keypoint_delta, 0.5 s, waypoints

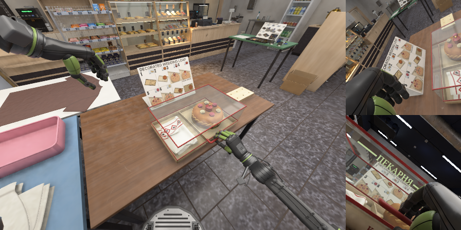R 231 515 344, -47 53 71, -31 -85 43, 13, tips 15 32 124, 21 60 124, 4 62 125, -12 61 120, -28 62 109. L -240 181 340, 9 98 15, -49 18 -85, 30, tips 15 -24 124, 21 -69 125, 4 -69 125, -13 -70 122, -28 -71 109. Base. Camera 574, 0 70 71, 100 0 0

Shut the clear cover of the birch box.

R525459464510531484488470515t500483500i500519500m500517500r500519501l500519500 L501500499497500497502498505t500500500i500501500m500500500r500500500 B500500500
